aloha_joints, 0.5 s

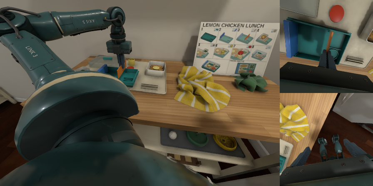R joints 141 9 -110 73 -40 98 -122, 416 -18 247, 0 0 -100, 0 -100 0, 110. L joints 49 121 -41 109 -68 94 -135, 245 531 90, -1 0 -100, 73 -68 -1, 3. Torso joints 266. Base. Head 58 42. Camera 74 71 321, 39 63 -67, 85 -53 0
[0.852, 2.108, -0.721, 1.906, -1.179, 1.649, -2.358, 0.02, 2.464, 0.165, -1.912, 1.271, -0.695, 1.712, -2.129, 1.00, 0.266, 0.000, 0.000, 0.000, 1.012, 0.732]

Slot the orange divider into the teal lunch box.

[0.864, 2.114, -0.757, 1.923, -1.187, 1.622, -2.368, 0.00, 2.464, 0.165, -1.913, 1.271, -0.695, 1.712, -2.129, 1.00, 0.266, 0.000, 0.000, 0.000, 1.012, 0.731]
